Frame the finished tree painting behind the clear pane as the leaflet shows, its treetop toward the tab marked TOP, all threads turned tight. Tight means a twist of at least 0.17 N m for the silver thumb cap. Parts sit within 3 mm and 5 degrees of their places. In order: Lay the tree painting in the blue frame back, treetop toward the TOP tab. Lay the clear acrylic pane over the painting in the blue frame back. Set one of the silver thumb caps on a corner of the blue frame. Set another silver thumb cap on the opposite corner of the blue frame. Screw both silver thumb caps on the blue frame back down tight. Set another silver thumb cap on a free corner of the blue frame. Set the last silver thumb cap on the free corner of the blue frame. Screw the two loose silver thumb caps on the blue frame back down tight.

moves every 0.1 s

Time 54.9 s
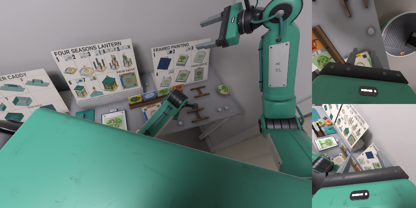C560 R541568365430556545522457588080e612609287 L527670330506599512471513405042e461651266

R526546492499495486494e519507478 L529528485491493503500e509495520
R526545492499494487500e517506478 L521521488493494502500e508495517
R526545492499494487495e516505478 L513513492496496501500e503496514
R526545492499494487500e515504479 L505506496e501498509
R526545492498494487494e514503480 Le500500504
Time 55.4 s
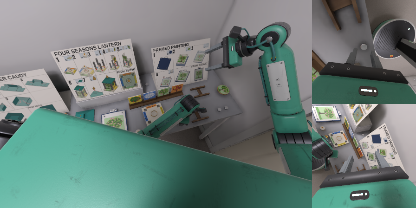C560 R558597361443574536499455589069e622612274 L540682323499600500481500402042e464649273

R526545492498493487500e513502482 L499499500
R527545492498493487494e512501482
R527545492498493488500e511501483
R527545492498493488495e510501485
R526544492497493488500e508500487
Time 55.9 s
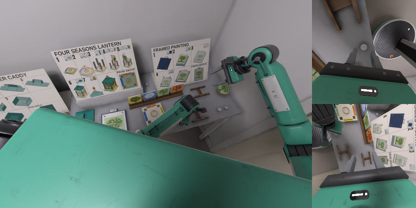C560 R574623357458587527477462589052e629613264 L540682323500600500481500402042e464649274

R526544492497492488494e507500489
R527545492497492488500e506500490
R527544493497492488496e505500492
R526542493497492489500e503499494
R525541492496492489500e502501495
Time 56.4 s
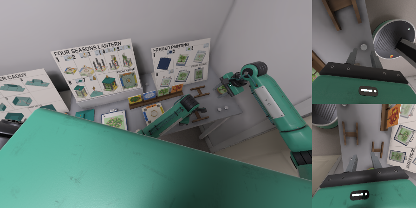C560 R589649353475596516456474586042e632613258 L540682324500600500481500402042e464649274

R524539492496492490500
R523537493497492491500
R523536493497491491500
R522535493496491491500
R521533494496492491500 L499499499
